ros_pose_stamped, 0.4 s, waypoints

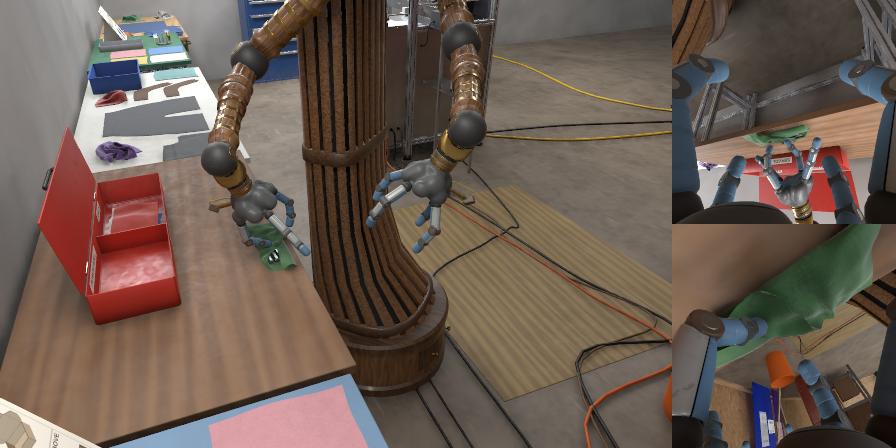R -39 -577 904, 19 42 -89, 37 81 46, 60, tips 0 -40 179, 144 0 159, 0 39 179, -146 0 157. L 272 -496 972, -49 -15 -86, 79 -50 -36, 160, tips 0 89 179, 90 0 179, 0 -90 179, -90 0 179. Base. Camera 654 -1505 1599, -42 75 -51, 88 47 -3
right_pose: {position: {x: -0.0389, y: -0.5771, z: 0.9040}, orientation: {x: 0.205, y: 0.949, z: 0.234, w: 0.049}}
right_gripper: {position: 0.0595}
right_thumb: {thumb_x: 0.0000, thumb_y: -0.0397, thumb_z: 0.1792}
right_index: {index_x: 0.1443, index_y: 0.0000, index_z: 0.1591}
right_middle: {middle_x: 0.0000, middle_y: 0.0394, middle_z: 0.1786}
right_ring: {ring_x: -0.1462, ring_y: 0.0000, ring_z: 0.1573}
left_pose: {position: {x: 0.2721, y: -0.4960, z: 0.9724}, orientation: {x: -0.826, y: -0.498, z: 0.258, w: 0.063}}
left_gripper: {position: 0.1596}
left_thumb: {thumb_x: 0.0000, thumb_y: 0.0894, thumb_z: 0.1786}
left_index: {index_x: 0.0896, index_y: 0.0001, index_z: 0.1789}
left_middle: {middle_x: 0.0000, middle_y: -0.0899, middle_z: 0.1787}
left_ring: {ring_x: -0.0901, ring_y: 0.0000, ring_z: 0.1791}
base: {forward: 0.0000, left: 0.0000, turn_left: 0.000}

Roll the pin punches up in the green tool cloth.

right_pose: {position: {x: -0.0264, y: -0.5734, z: 0.9033}, orientation: {x: 0.204, y: 0.949, z: 0.235, w: 0.049}}
right_gripper: {position: 0.0597}
right_index: {index_x: 0.1468, index_y: 0.0000, index_z: 0.1574}
right_middle: {middle_x: 0.0000, middle_y: 0.0396, middle_z: 0.1786}
right_ring: {ring_x: -0.1466, ring_y: 0.0000, ring_z: 0.1572}
left_pose: {position: {x: 0.2720, y: -0.4962, z: 0.9724}, orientation: {x: -0.825, y: -0.498, z: 0.258, w: 0.063}}
left_gripper: {position: 0.1595}
left_thumb: {thumb_x: 0.0000, thumb_y: 0.0896, thumb_z: 0.1785}
left_index: {index_x: 0.0902, index_y: 0.0001, index_z: 0.1784}
left_middle: {middle_x: 0.0000, middle_y: -0.0894, middle_z: 0.1785}
left_ring: {ring_x: -0.0902, ring_y: 0.0000, ring_z: 0.1785}
base: {forward: -0.0001, left: -0.0001, turn_left: 0.000}
